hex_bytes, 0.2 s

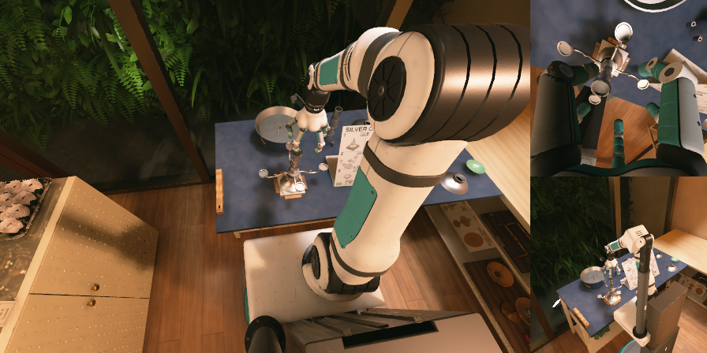R 154 584 524, 0 100 0, 93 0 -37, 99, tips 0 -57 147, 55 -18 147, 34 46 147, -34 47 147, -55 -18 147. Base. Camera 896, 0 85 53, 100 0 0

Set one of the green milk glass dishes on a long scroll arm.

7F87F87FE8008008005EC8008008008008008008008008008008008008008008008077EC800
